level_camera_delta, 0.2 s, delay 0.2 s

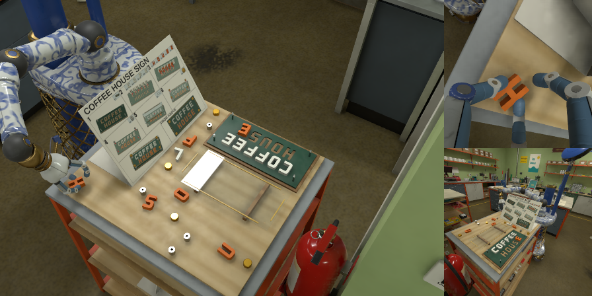R -444 1171 790, 38 90 21, 81 -21 -54, 36, tips 0 -24 147, 27 15 147, -19 13 146. Base. Camera 1209, 1 79 62, 100 -1 0

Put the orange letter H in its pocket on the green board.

R499485503500501500485t500507497i500500500m506491496 B500500500
